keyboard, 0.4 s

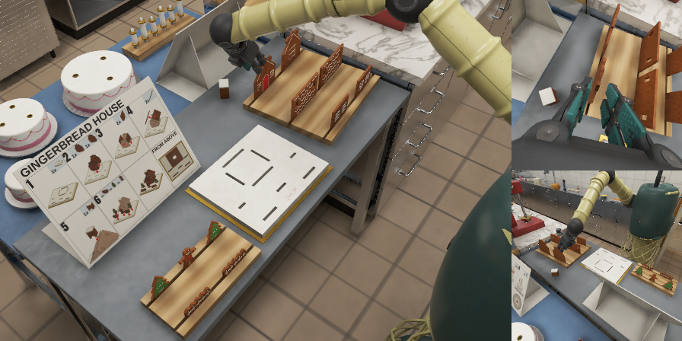R -16 914 1216, 31 82 49, 84 0 -53, 26. Camera 1082, -1 76 65, 100 1 0

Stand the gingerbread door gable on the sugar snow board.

> d3 f7 w5
